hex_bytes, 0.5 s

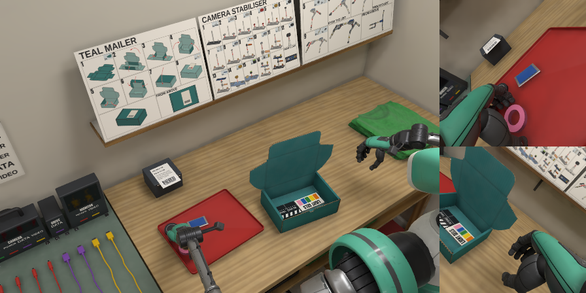R 503 1002 1035, -12 99 1, -63 -9 77, 33, tips 15 23 125, 21 71 126, 4 71 125, -13 72 122, -27 74 109. L -135 1161 802, -1 100 0, 40 1 -92, 68, tips 15 -5 124, 21 -88 125, 4 -88 125, -13 -89 122, -27 -90 109. Base. Camera 2019, -1 66 75, 100 2 0

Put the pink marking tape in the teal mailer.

800800800800800800A678008008008008008008008008008008008008008008008008008008008008006A18007C27FF7FF8588008018577FC80185D800802843801800800800
